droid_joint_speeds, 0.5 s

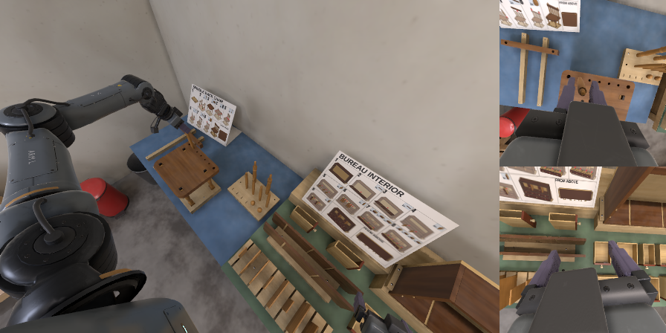R joints -18 1 3 140 -14 -86 -2, 410 -248 386, 60 -3 -80, 19 -97 18, 94. L joints 63 91 -79 72 -54 12 75, 414 724 378, 38 0 -93, 0 -100 0, 30. Torso joints 576. Base. Head 46 57. Camera 209 50 996, 38 39 -84, 72 -69 0

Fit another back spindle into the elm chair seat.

[0.00, 0.00, 0.00, 0.00, 0.00, 0.00, 0.00, 0.00, 0.01, 0.19, 0.03, 0.22, -0.03, 0.01, 0.04, 0.68, 0.000, 0.000, 0.000, 0.000, 0.00, 0.00]
